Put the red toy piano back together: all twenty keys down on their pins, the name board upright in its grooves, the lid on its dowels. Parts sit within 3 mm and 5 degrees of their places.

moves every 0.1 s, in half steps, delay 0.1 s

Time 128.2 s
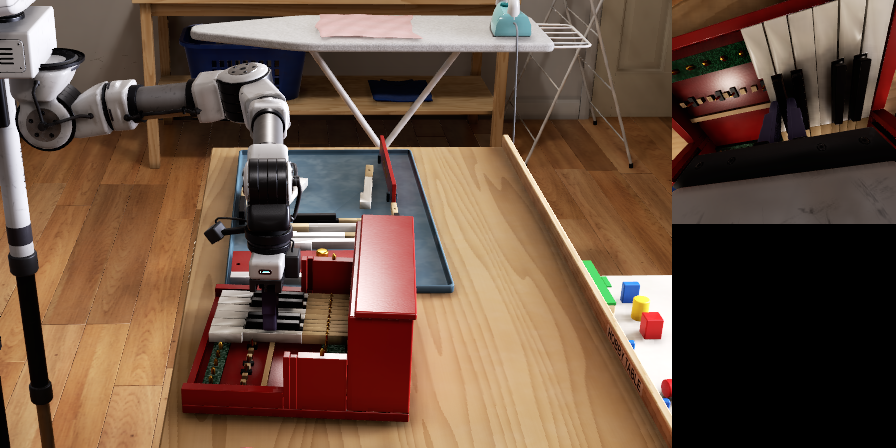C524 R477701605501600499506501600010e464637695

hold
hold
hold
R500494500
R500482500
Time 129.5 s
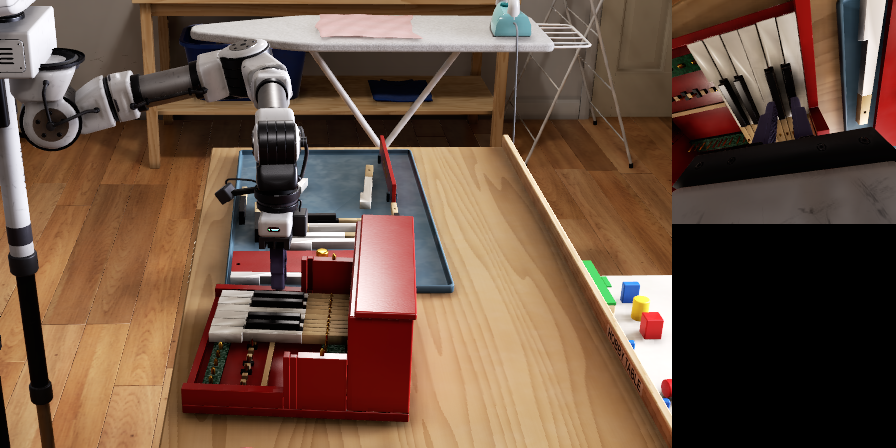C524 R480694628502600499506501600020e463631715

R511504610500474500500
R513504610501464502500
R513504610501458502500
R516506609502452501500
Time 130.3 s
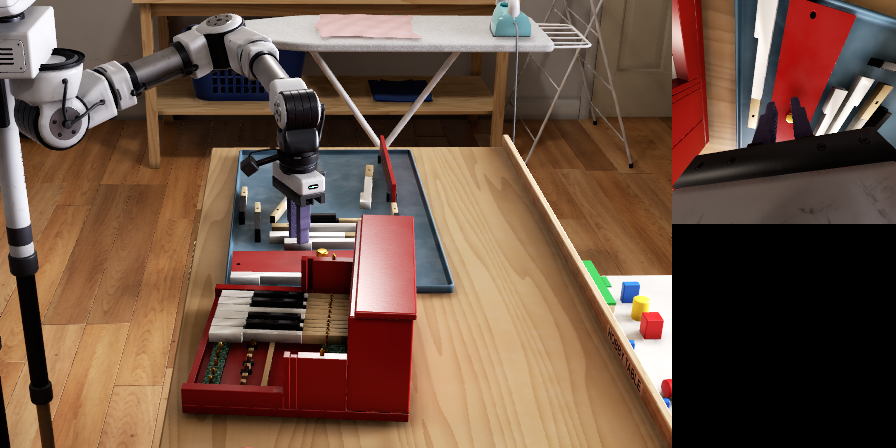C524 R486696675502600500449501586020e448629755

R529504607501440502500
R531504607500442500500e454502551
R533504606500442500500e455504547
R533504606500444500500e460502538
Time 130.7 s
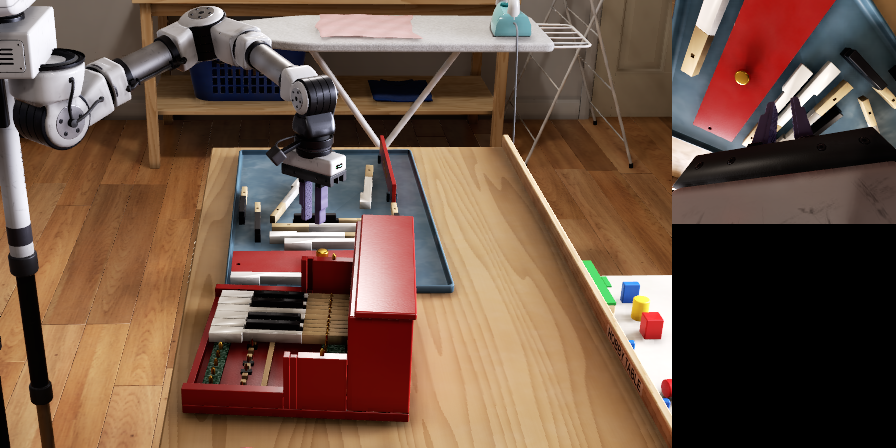C524 R493697697501600500418501557020e438629767

R536504604502448501500e463500533
R538504605502452501500
R540504604500456500500
R543506602500464500500
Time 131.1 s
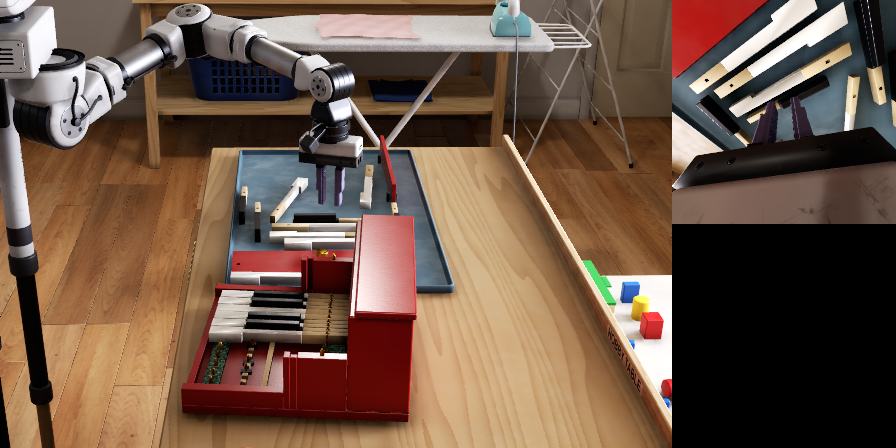C524 R501698719500600500402500522020e430629774

R543506600500474500500
R543504600
R543504602500496500500
R543506602
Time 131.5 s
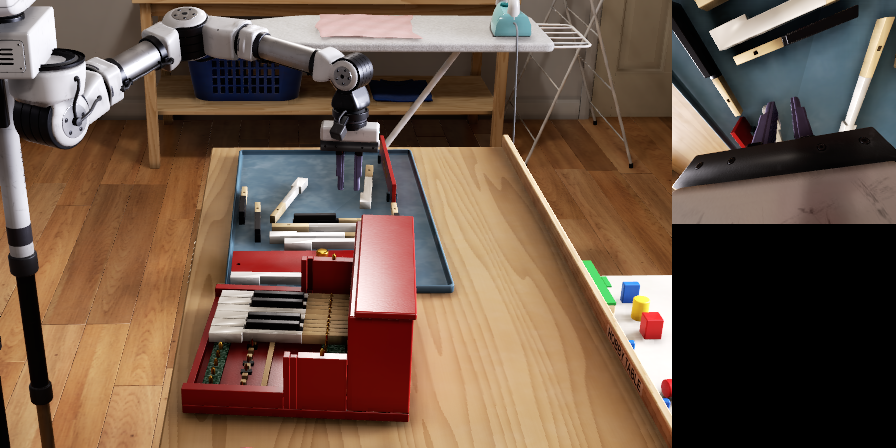C524 R510699740500600499400500507020e427631777

R539508595
R534512581
R527514562
R518516539
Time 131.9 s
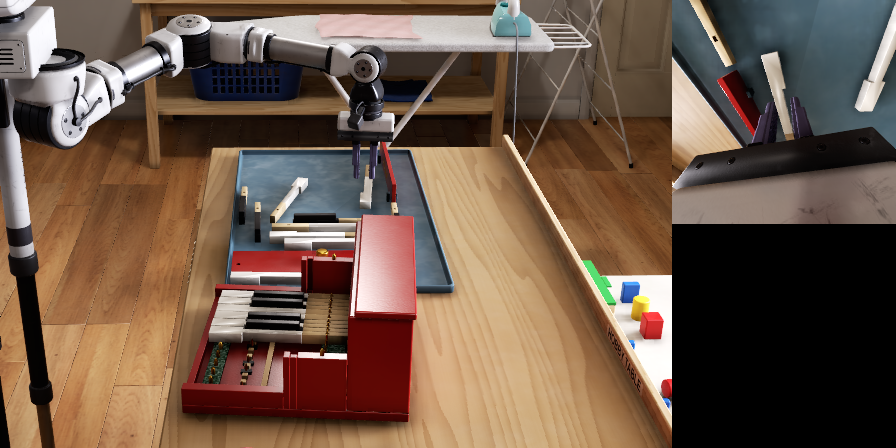C524 R518700759500600499400500506020e429635777

R507512519
R502506507
hold
hold
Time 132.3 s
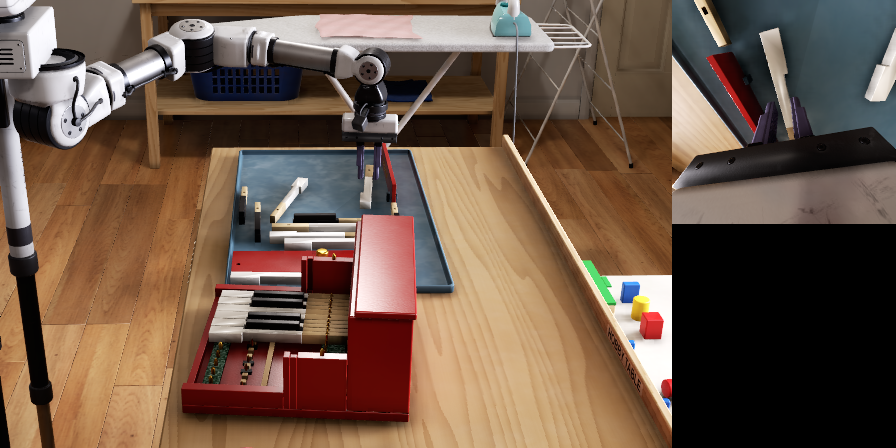C524 R519703763500600500400500506020e430637777

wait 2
R500508500
R500516500501500498500
R500524500
R500526500
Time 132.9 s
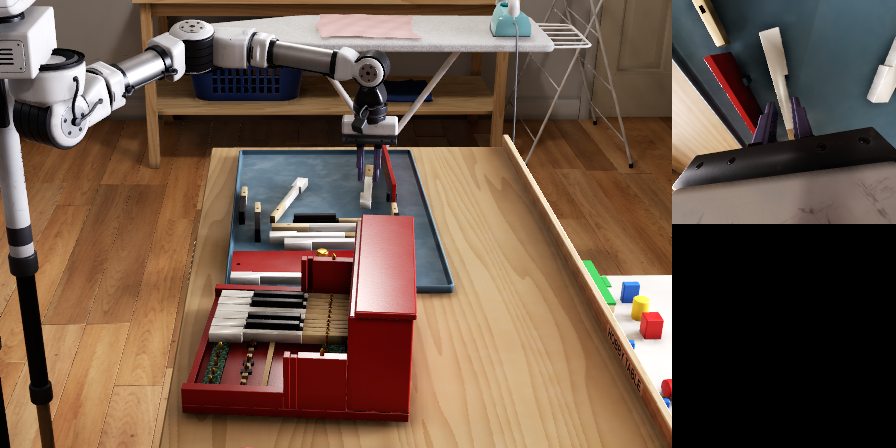C524 R519704763500600500400500506020e430638777

R500522500
R500516500
hold
R500502500
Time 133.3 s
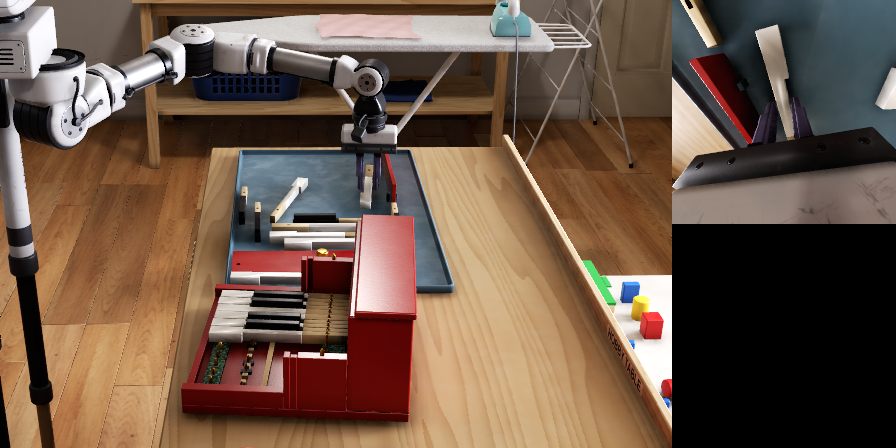C524 R519709763501600500400501506020e430640777

R502500501502500501489
hold
R500500500500500500500
hold
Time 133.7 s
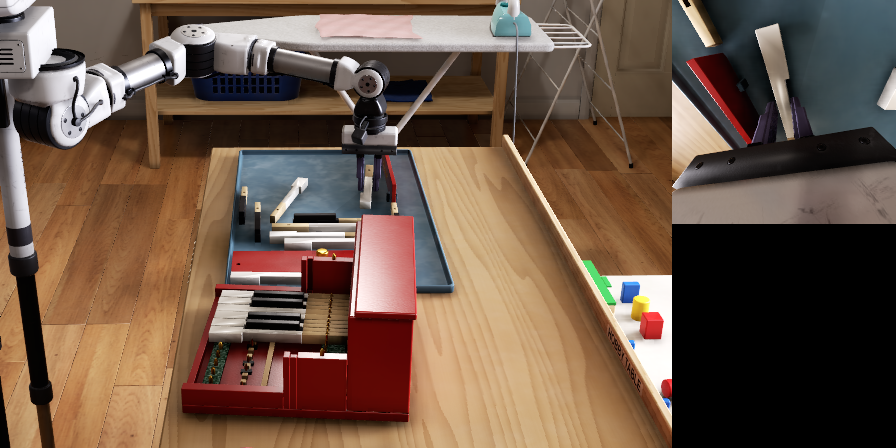C524 R520709763500600501400500506020e430640777

hold
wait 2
R500498500500500500493
hold
R500500500
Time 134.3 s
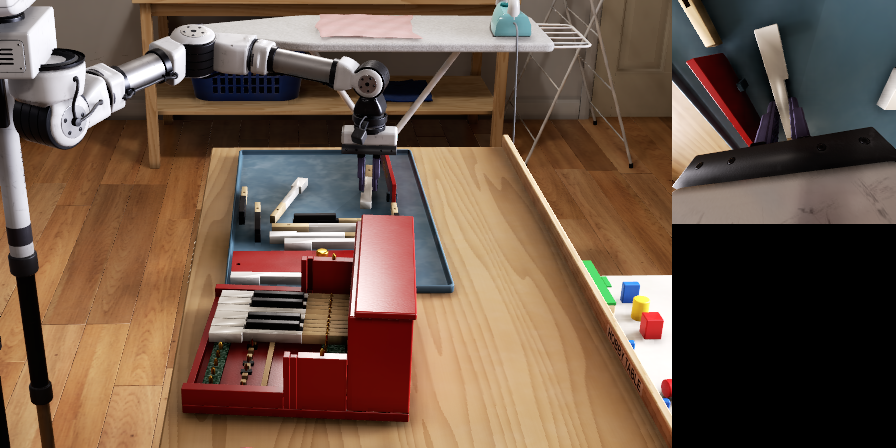C524 R520709763501600501400501506016e430640777

hold
R500498500
R500486500
R499472498
R492458483
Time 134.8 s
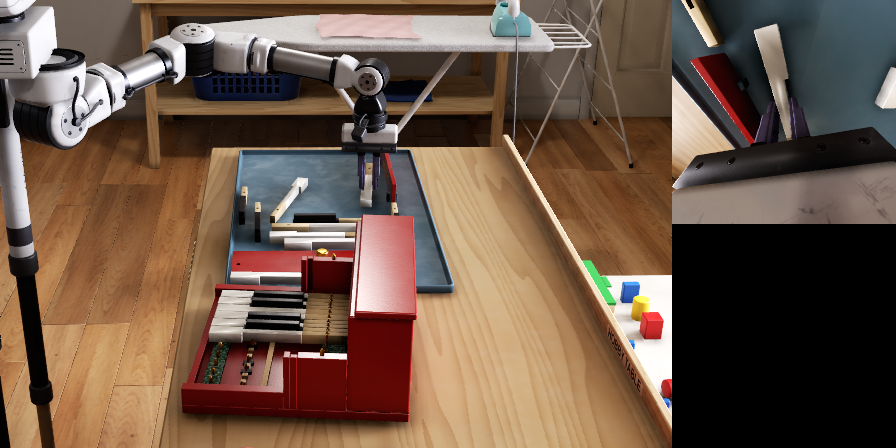C524 R520707763501600501400501506016e430640777

R483446466
R470442441500502500500
R459446419500506500500
R454454407499514502500
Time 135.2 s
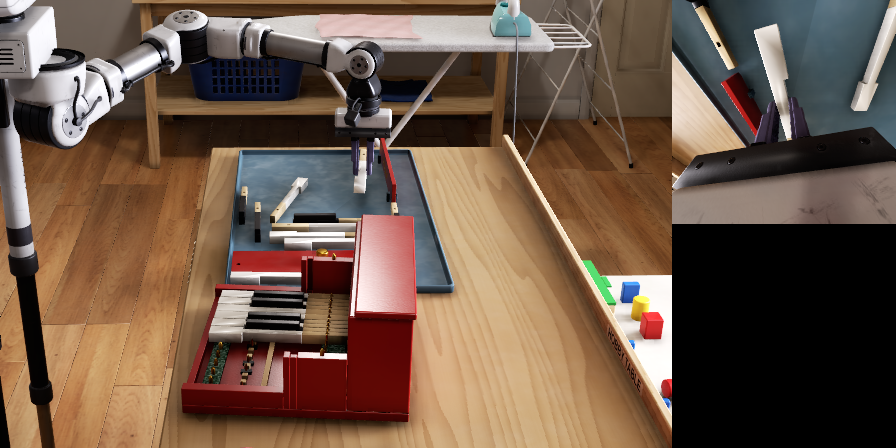C524 R515696754501600501400501507016e427633777

R455456405499522502500e490474499
R454458403499528502500
R454458403500530500500
R454460403498534499500
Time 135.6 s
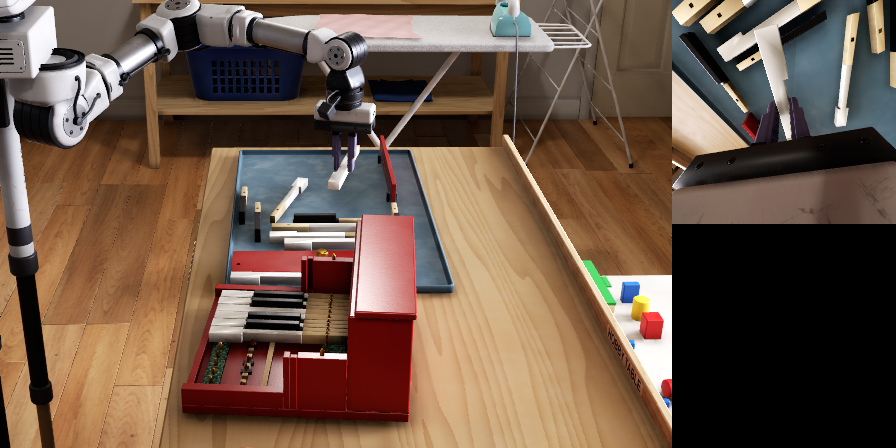C524 R505687734501600501403500523016e425626777

R454460403498538499500
R454462403499540502500
R454464403499542502500
R454468401500542500500
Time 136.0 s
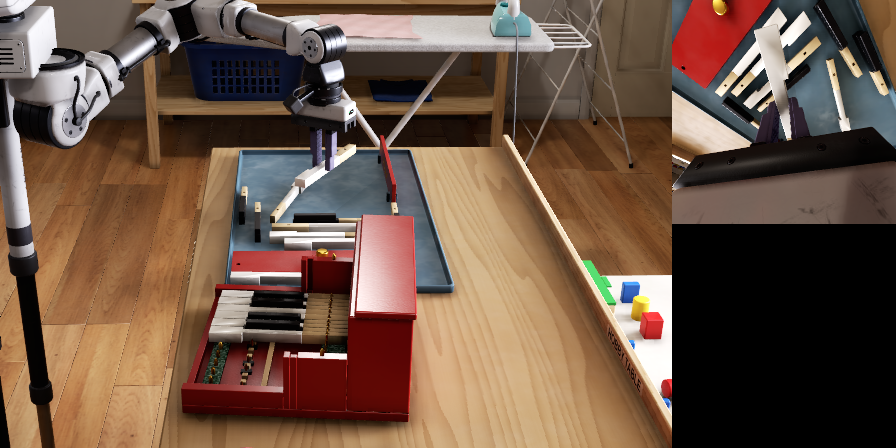C524 R495679714501600501413501549016e426621774

R455472397500544500500e531496472
R456476395499544502500e549522467
R458482396499546502500e553526463
R460488396500544500500e552510453
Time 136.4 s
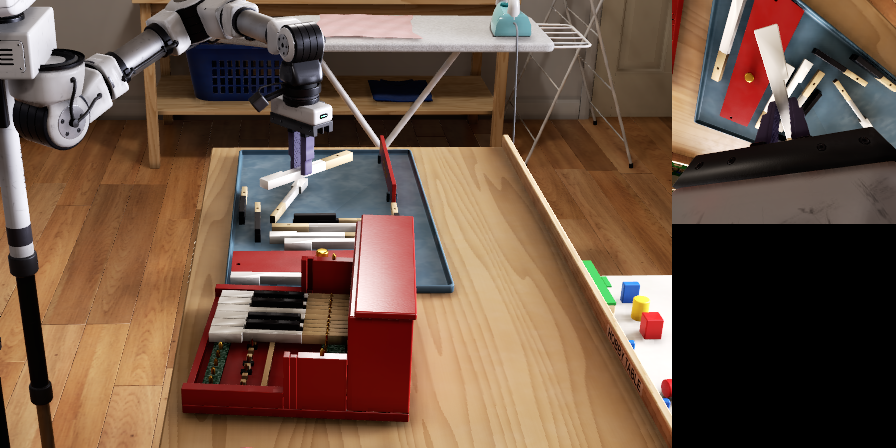C524 R485673692501600500433500574016e433620768

R460492394500544500500
R461498392500544500500
R463506391498542499500
R467512392498540499500
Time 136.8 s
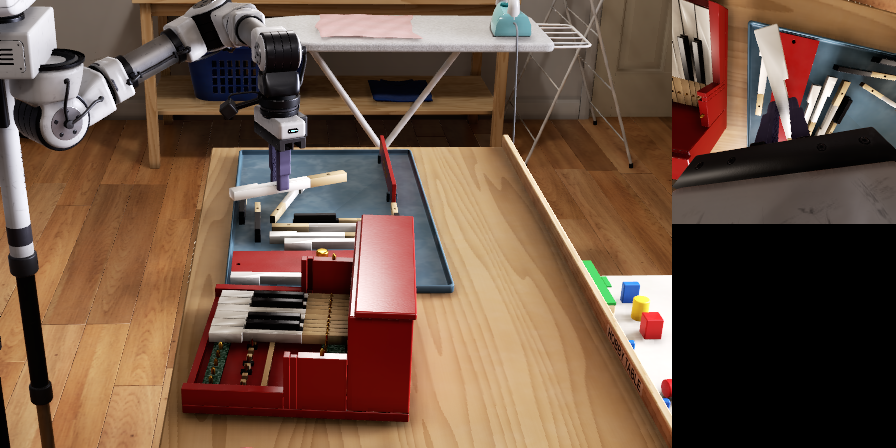C524 R477672670501600501460500592016e444621757

R469514393500540500500
R469520393500536500500
R469526393500534500500e544516409
R473532394498530499500
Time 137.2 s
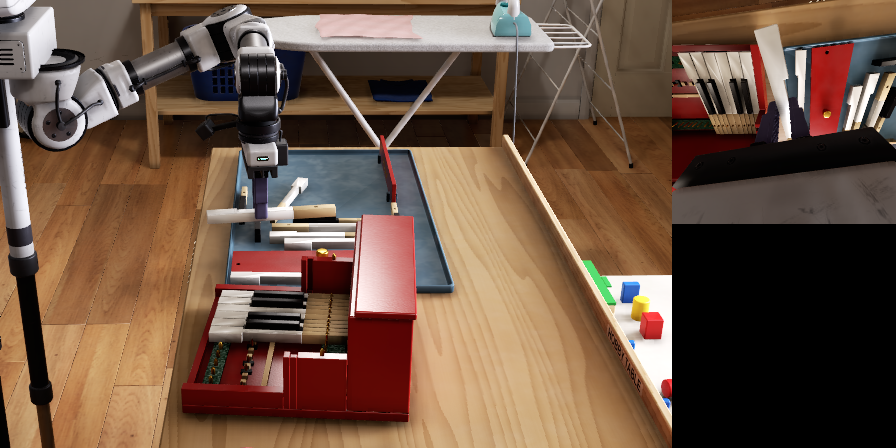C524 R470676647501600500487500599016e454621739

R475534395498526499500
R475534395500520500500
R475536395500512500500
R479538394498506499500
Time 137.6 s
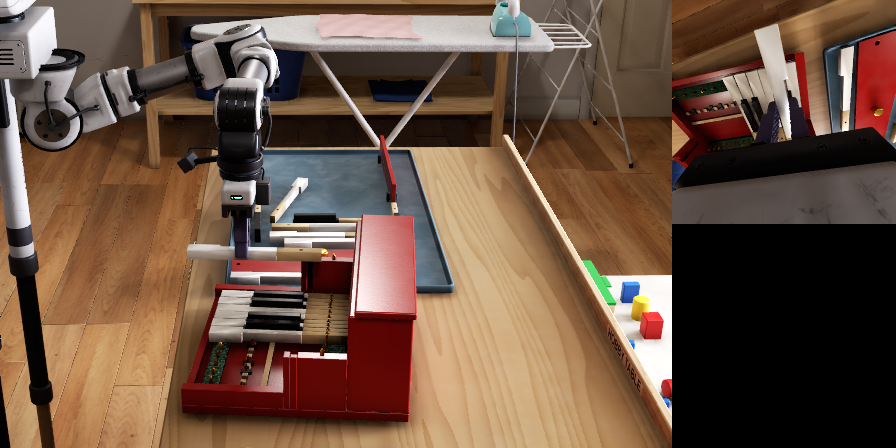C524 R464683625501600500505500600016e461625719

R489538395
R507538400
R524538411
R546534436
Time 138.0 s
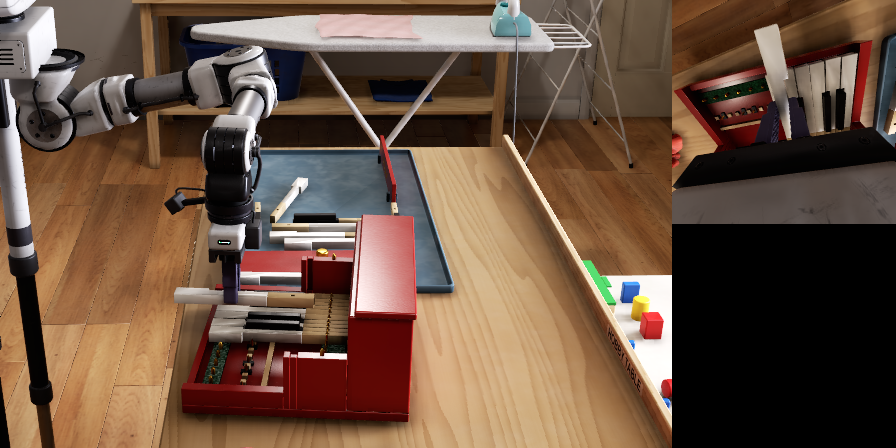C524 R463691604501600500506500600016e462629697

R558526459
R552516480
R535508494
R518502501
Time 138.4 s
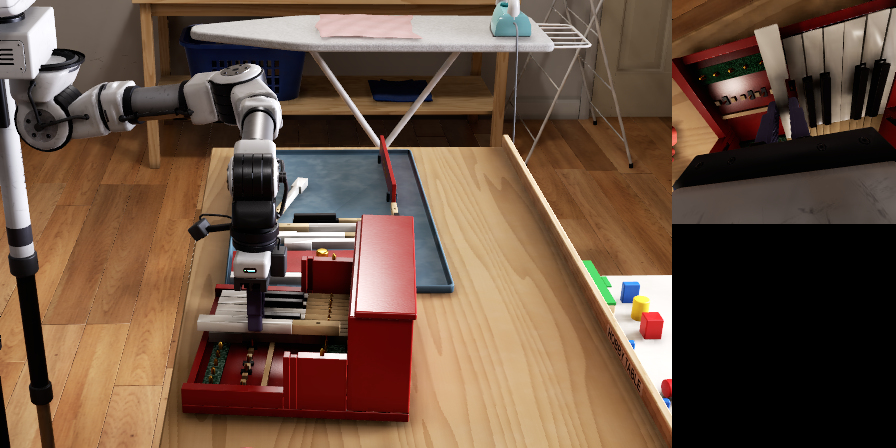C524 R473696595501600500506500600016e462634686

hold
R502500501
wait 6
R500502500
R502506499
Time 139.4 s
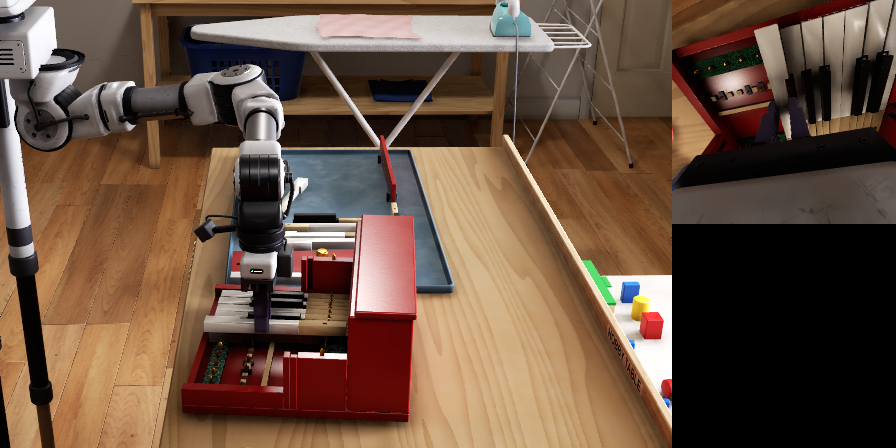C524 R475696596501600499506501600016e462635686

R504510499
R502512499
R501512498
R500512500
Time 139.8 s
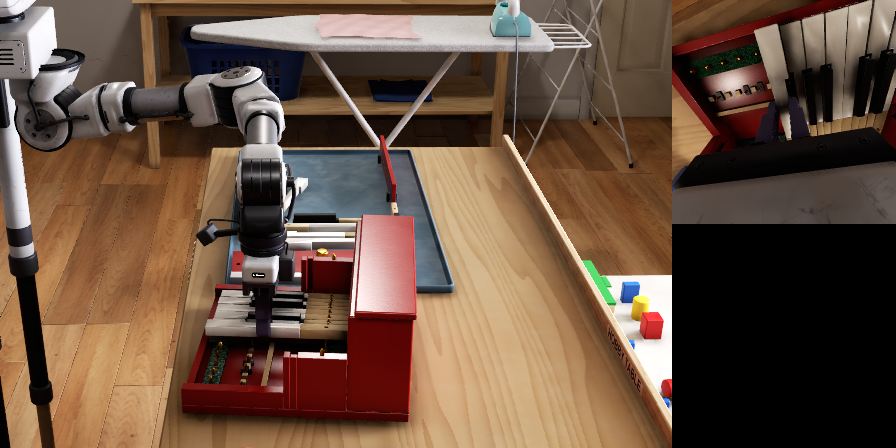C524 R475698595501600499506501600016e462636686

R500510500502500501500
R500510500
R500512500
R500512500
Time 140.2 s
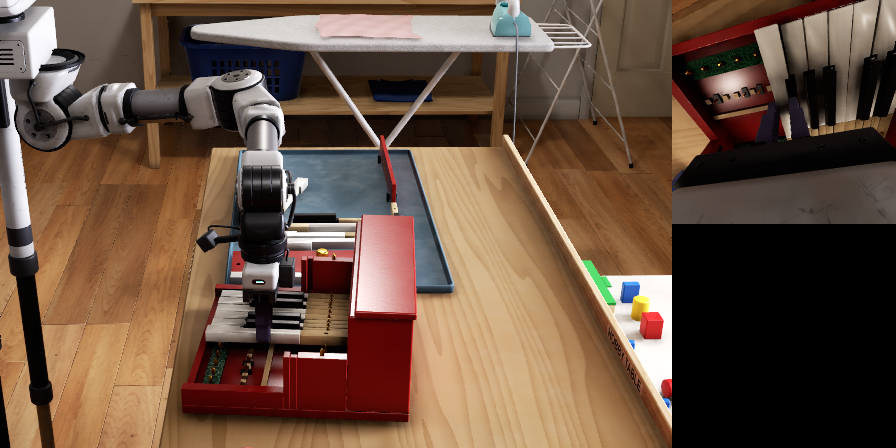C524 R475700595501600500506500600016e462637685

R500512500
R500512500
R500510500
R500506500
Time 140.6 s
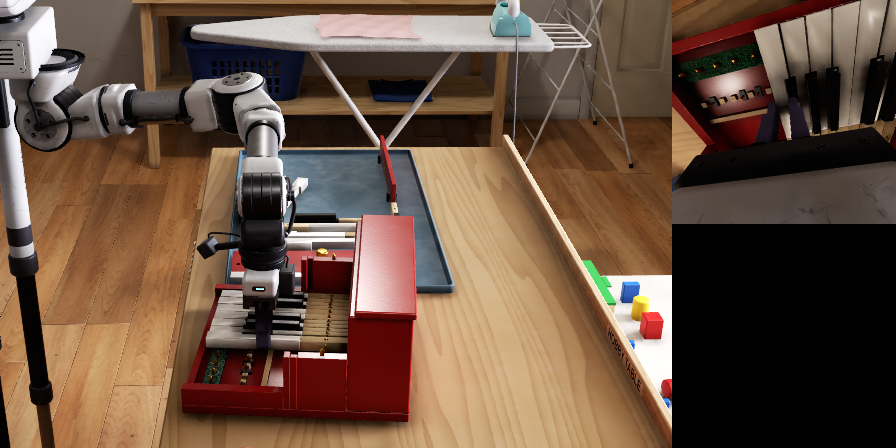C524 R475703595501600500506500600016e462638685

hold
hold
R500500500500500500510
R500500500500500500508
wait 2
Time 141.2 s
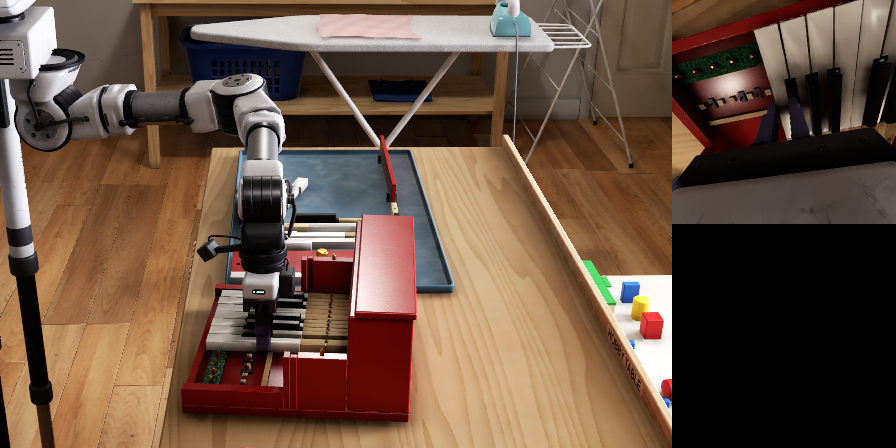C524 R475704595501600500506500600016e462639685

hold
hold
hold
R500492500
R500478500
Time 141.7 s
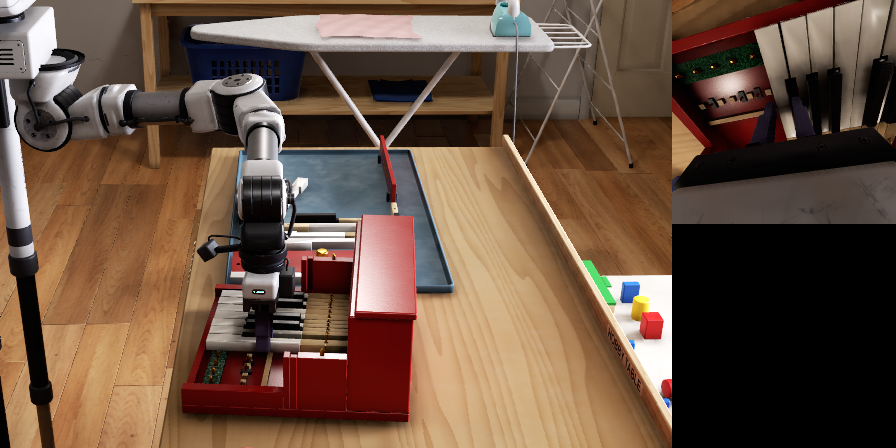C524 R475704595501600500506500600024e462639685

R499464510
R496456528500500500491
R494462557500504500500e507480561
R489478586500512500500e511488591
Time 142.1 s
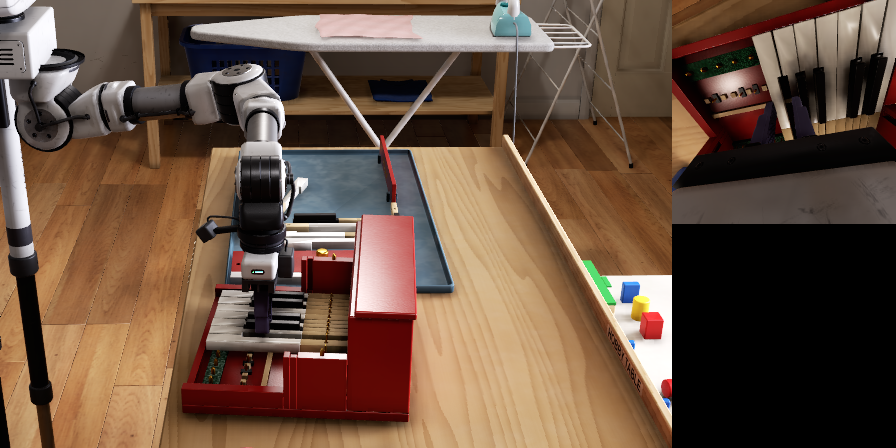C524 R475696599501600500506500600023e462635688

R487492607500524500500
R485500614499536502500
R482504616499544502500
R482504616502548501500
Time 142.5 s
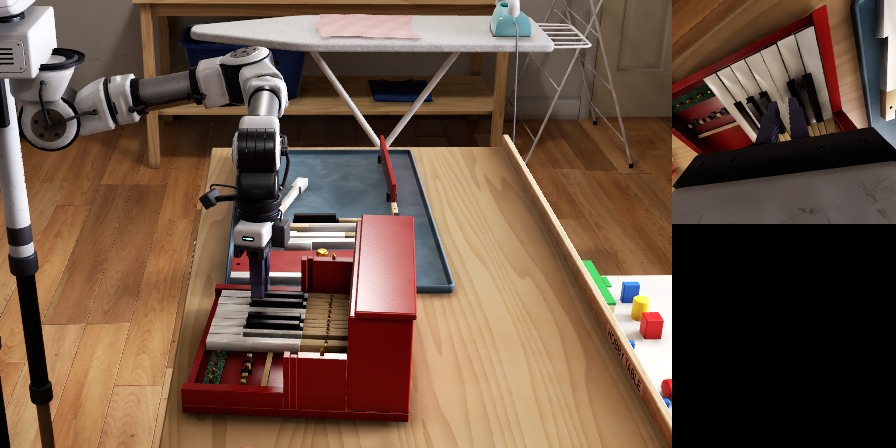C524 R472694621501600499526500597015e464633709

R484504616502554501500
R485504614502558501500
R484506616499560502500
R484506616499560502500
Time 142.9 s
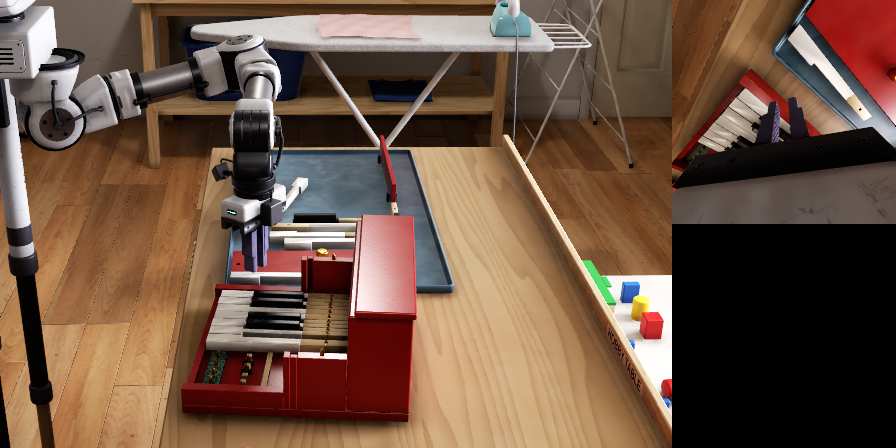C524 R468695645501600500561500579015e460634733

R484506616502560501500
R482506616502560501500e442524604
R482504616502558501500
R484504616499554502500
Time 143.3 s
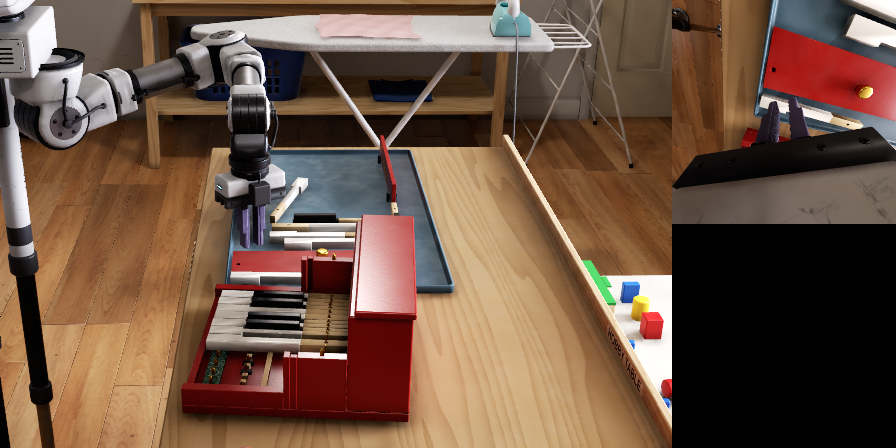C524 R465696670501600499589500546015e449637756

R484504616501550502500
R485506614502546501500
R485506614500536500500
R482504616500526500500
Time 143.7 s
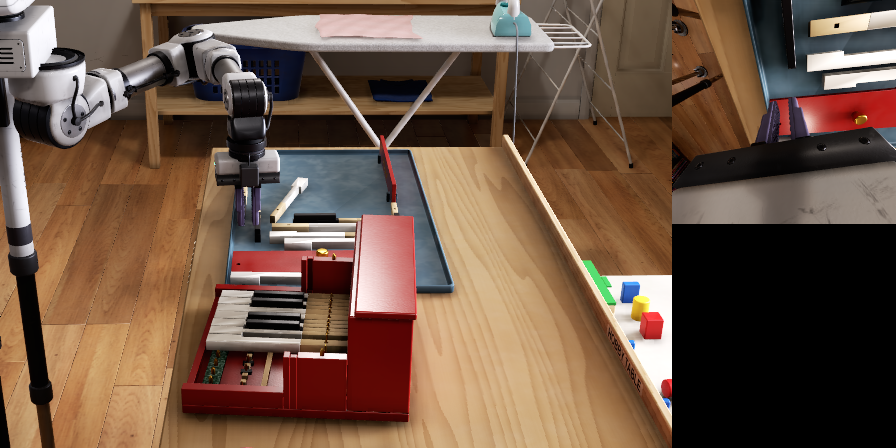C524 R462697694501600500599500513015e431642777

R482504616502516501500
R483506614
R485510606e399520539
R487512592
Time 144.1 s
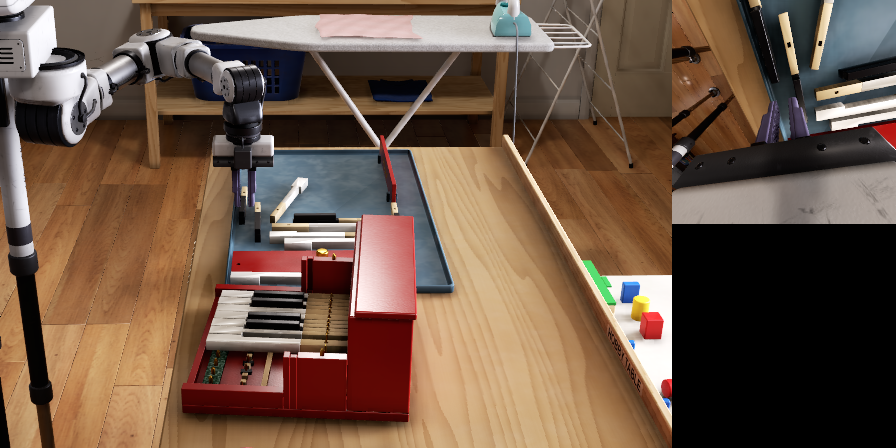C524 R459698718500600500600500503015e408645790

R490514568
R494514542
R498512520
R500506506
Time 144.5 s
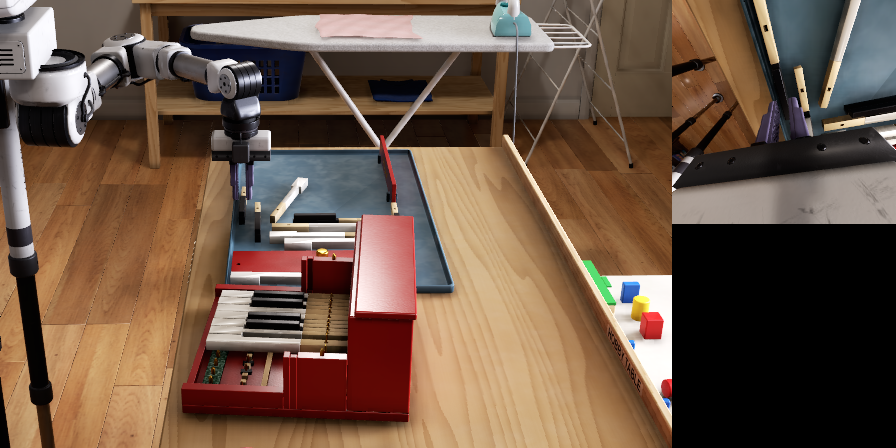C524 R457701731500600500600500503015e393649795

hold
hold
hold
R501510498
R499520498
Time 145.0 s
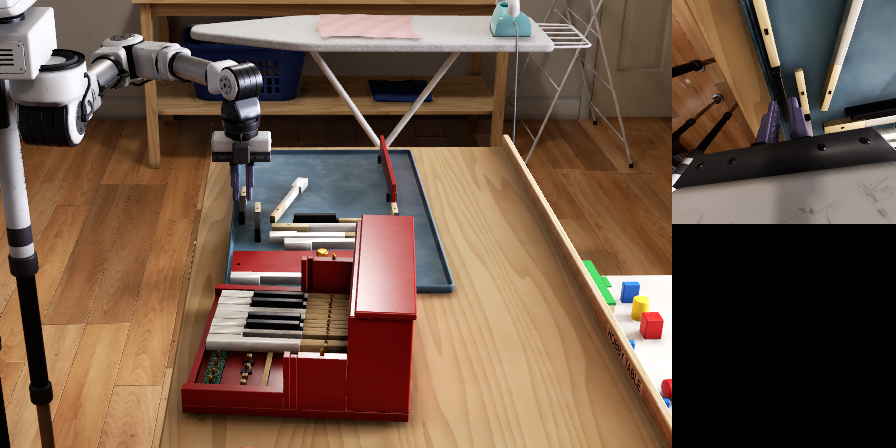C524 R457702731500600500600500503015e392649795

R499524498
R500518500
R500510500
hold
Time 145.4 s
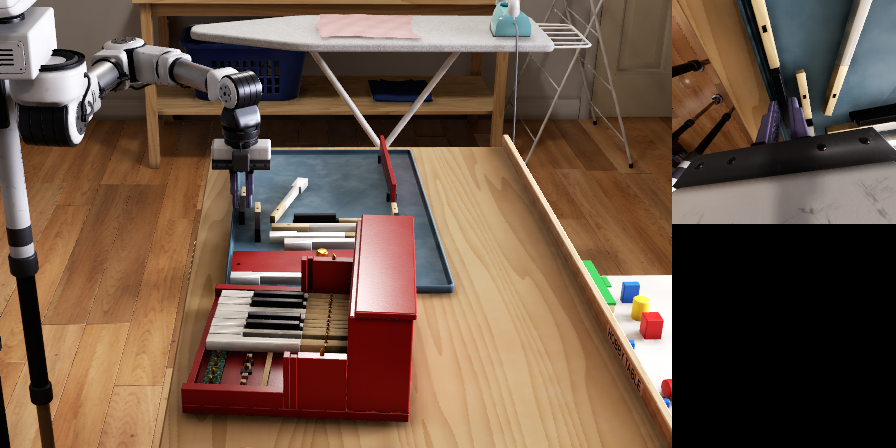C524 R457706731500600500600500503015e393651795

R500500500
R500500500500500500492
hold
R500500500
hold
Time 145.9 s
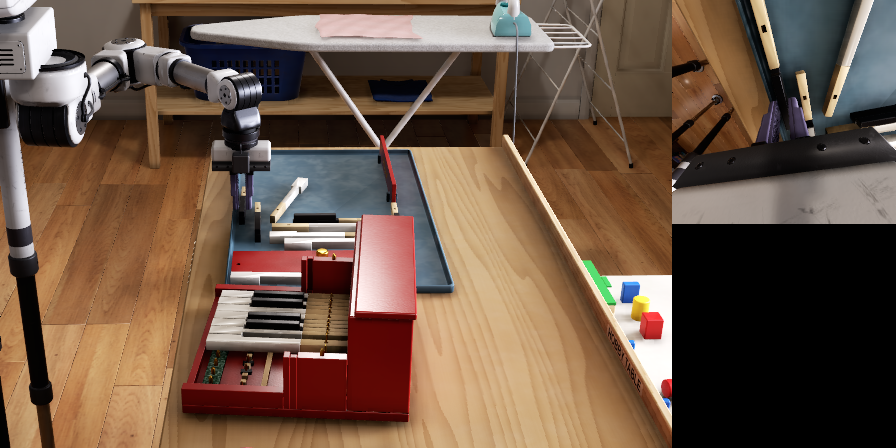C524 R457706731500600500600500503011e393651795

hold
hold
R500486500500500500496
R499472496
R497462482
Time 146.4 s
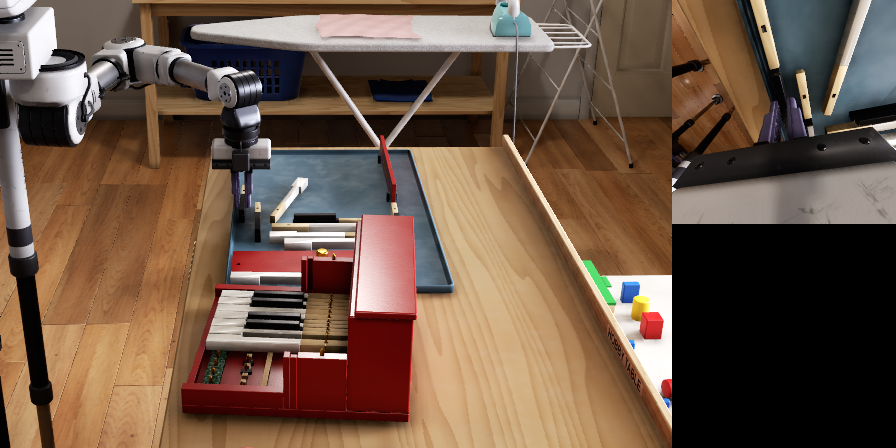C524 R457704731500600500600500503010e393650795

R493460460
R489466430
R485478404
R482488390e593484467
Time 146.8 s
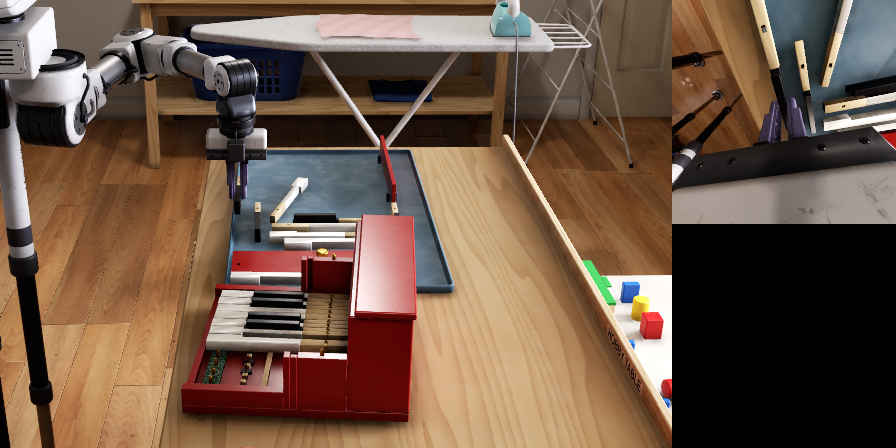C524 R455697720500600501600500503010e399645793

R482492386e602490457
R482494386e606484446
R482494386
R486494385
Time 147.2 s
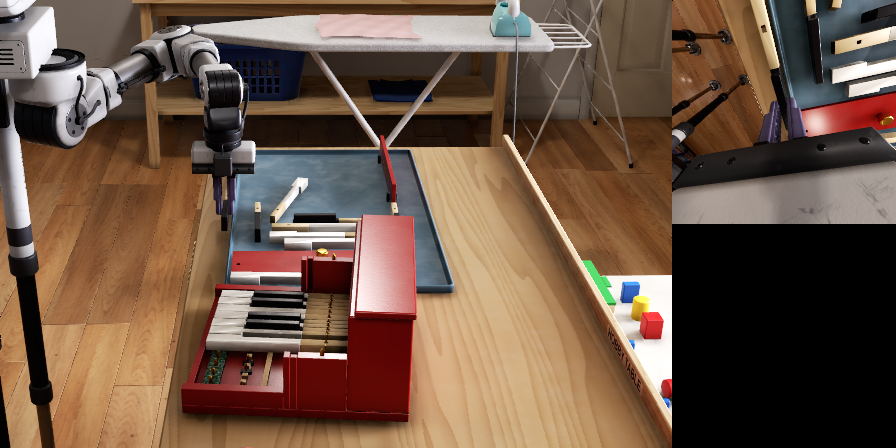C524 R451695696500600501600500503010e420642784

R488494384498504499500
R492494385498518499500
R497494384500536500500
R502494386500556500500
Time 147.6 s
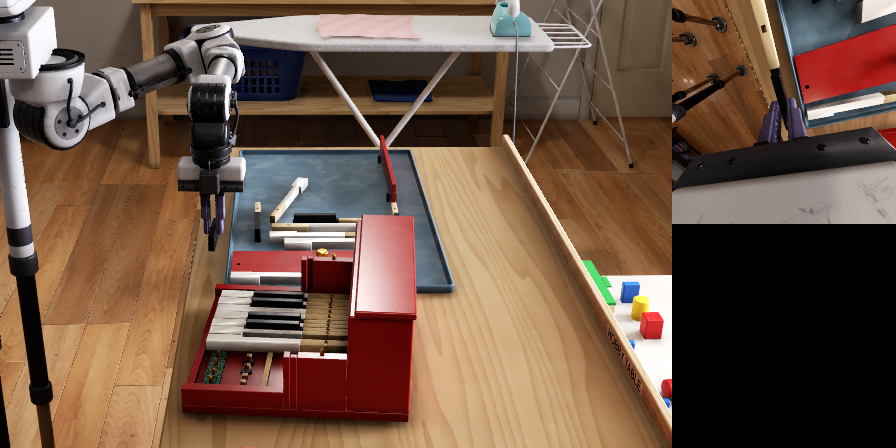C524 R448694672500600500600500495010e442637766

R504494387498568499500
R509494392498574499500
R512494397500576500500
R514496402500576500500
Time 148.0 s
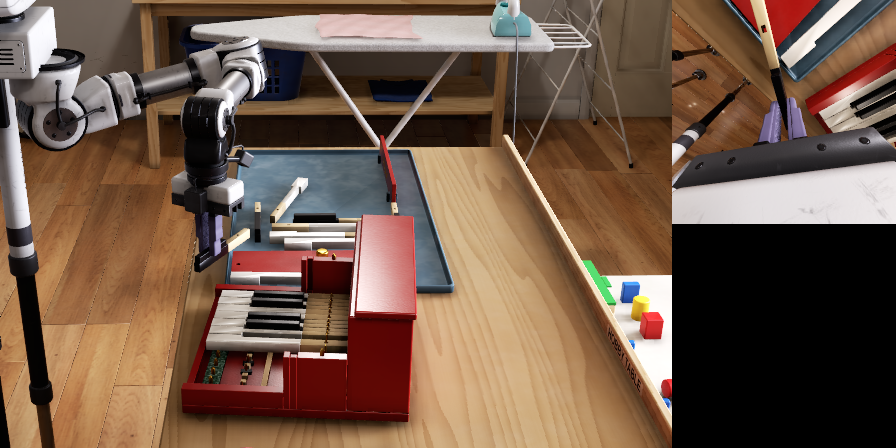C524 R450693649501600501585500448010e457636742

R516496405498576499500
R518494403498578499500
R521494400498578499500
R526496397498574499500
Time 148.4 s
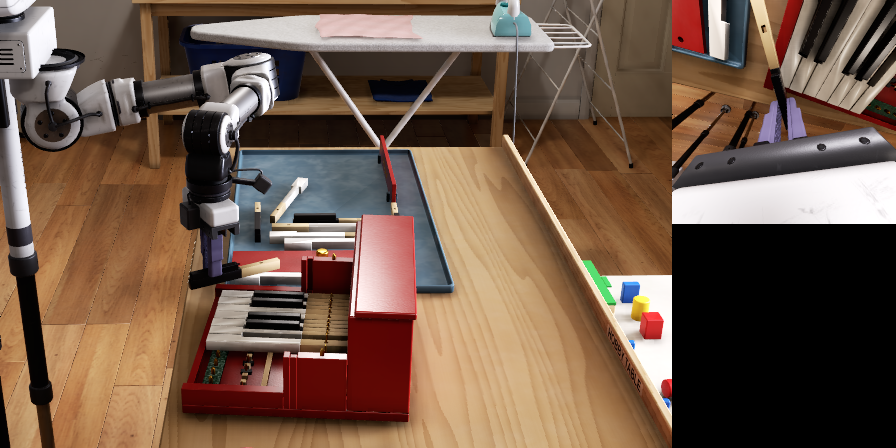C524 R453692628501600500544500410010e463638721

R537498396501570498500
R552500401501556498500
R565504413498540499500
R573508436498520499500
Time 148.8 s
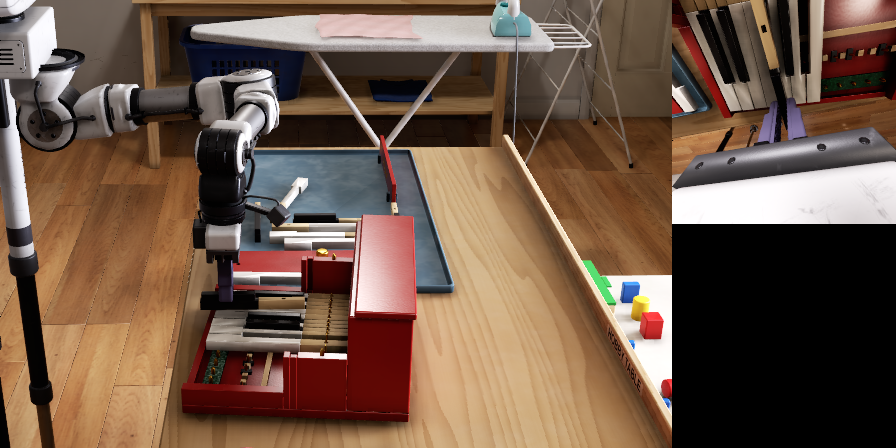C524 R462691607501600501500501400010e465640699

R572512461
R558510482
R539506495498500499500
R519502499
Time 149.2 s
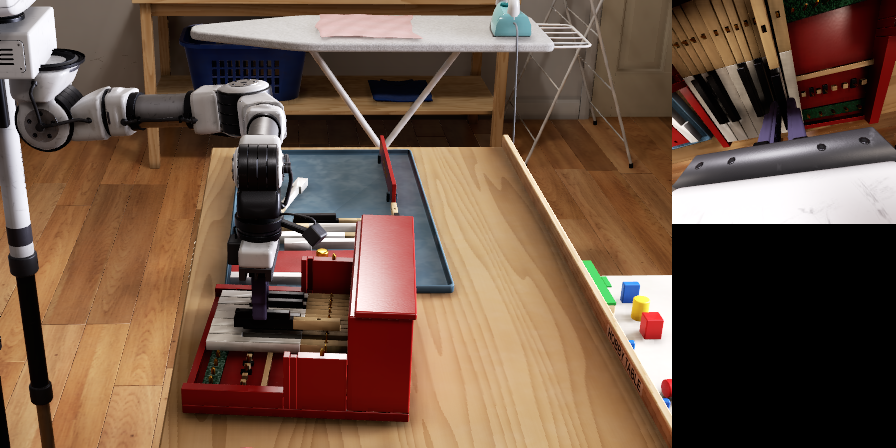C524 R475693599501600500494500400010e464641689

hold
hold
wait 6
R502502501
R504506499
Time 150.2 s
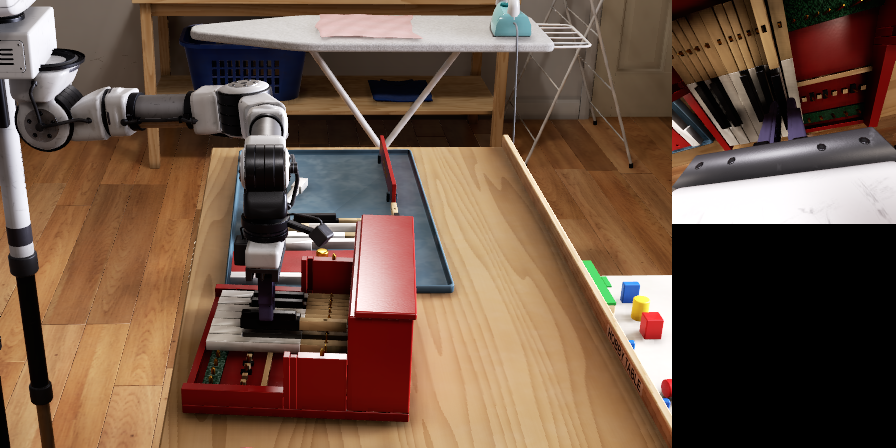C524 R476694599501600500494500400010e464642689

R504510499501500498500
R502512499
R500512500
R500512500
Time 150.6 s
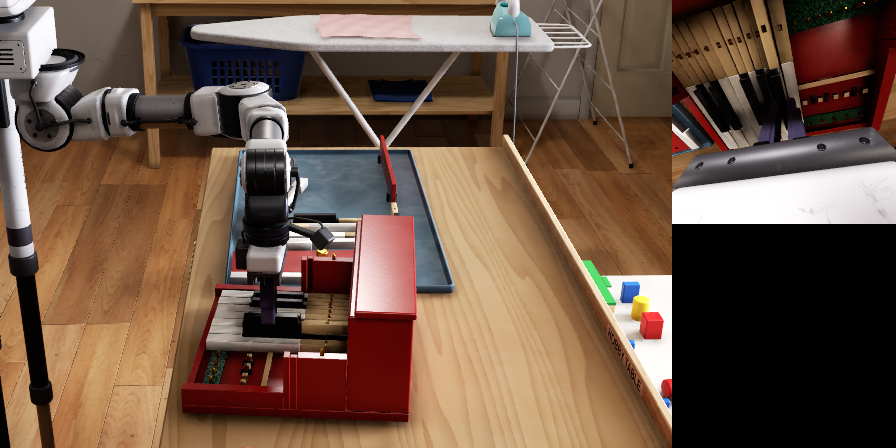C524 R477695599502600500494500400010e464642689

R500512500
R500512500
R500512500
R500510500
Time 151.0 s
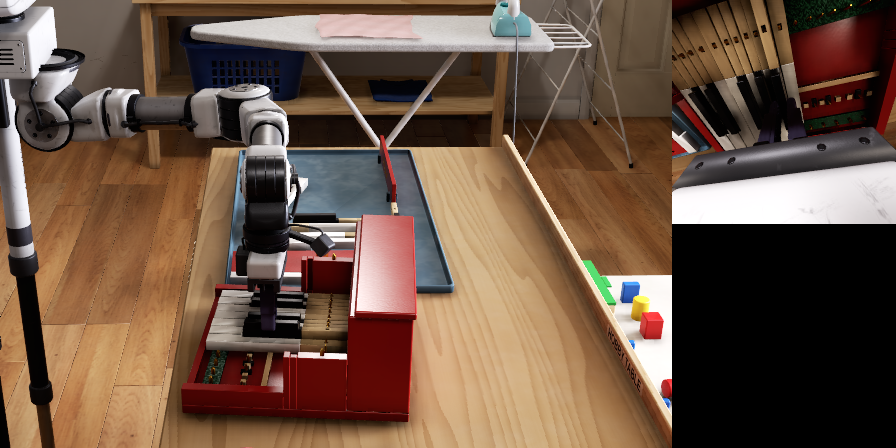C524 R477698599502600500494500400010e464644689

R500510500
R500512500
hold
hold
